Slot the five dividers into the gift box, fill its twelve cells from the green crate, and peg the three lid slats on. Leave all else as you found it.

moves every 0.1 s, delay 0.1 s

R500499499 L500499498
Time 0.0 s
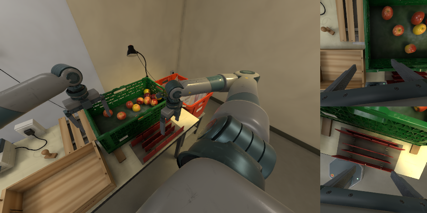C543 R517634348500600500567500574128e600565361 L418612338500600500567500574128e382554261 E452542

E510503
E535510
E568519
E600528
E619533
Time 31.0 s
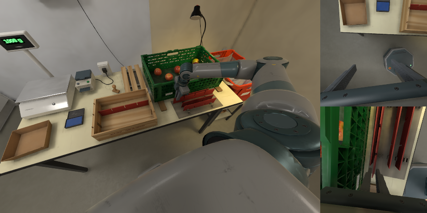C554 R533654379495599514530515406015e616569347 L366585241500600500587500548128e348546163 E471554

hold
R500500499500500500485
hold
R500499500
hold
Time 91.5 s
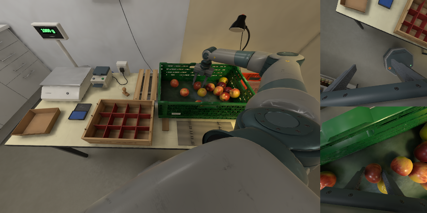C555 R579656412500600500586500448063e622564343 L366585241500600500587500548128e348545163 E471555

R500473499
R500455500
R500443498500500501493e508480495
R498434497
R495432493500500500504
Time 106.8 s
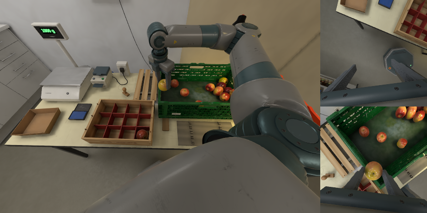C555 R504609364513599511568500427065e580548367 L366585241500600500587500549128e348545163 E471555

R445527478503500498500
R454542481
R465551485501500499500
R474552488501500500500
R483543492
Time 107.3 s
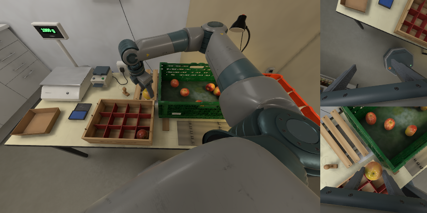C555 R482620355516598514568499427065e553550370 L366585241500600500587500549128e349545163 E471555

R491531495
R497518498
hold
hold
hold
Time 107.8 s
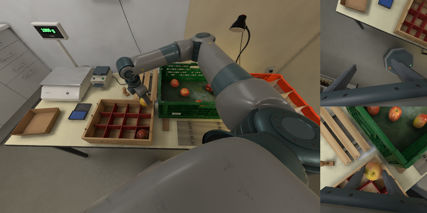C555 R477632353516598515568500427065e547558370 L366585241500600500587500548128e348545163 E471555

hold
hold
hold
R502499500
R503499500
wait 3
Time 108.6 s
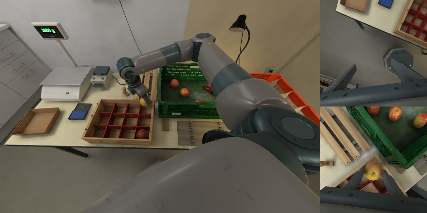C555 R478633354516598515568500427065e547558370 L366585241500600500587500549128e348545163 E471555

hold
R501508499
R501519499
R501533499
R501541500
R501545500
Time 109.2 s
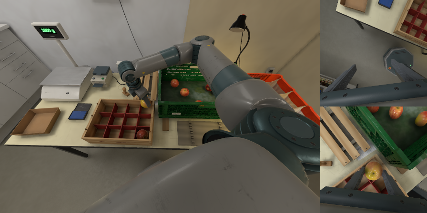C555 R478638353516598515568500427065e547562370 L366585241500600500587500548128e348545163 E471555

R501543500
R501538499
R502531499
R501524500
R502519500500500500510
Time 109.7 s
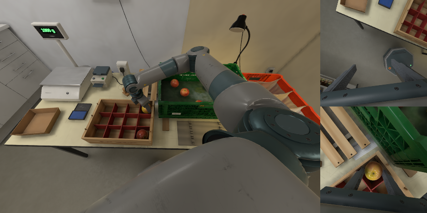C555 R478655353516598515568500427065e546572368 L366585241500600500587500548128e348545163 E471555

R501512500500500500505
hold
hold
hold
hold
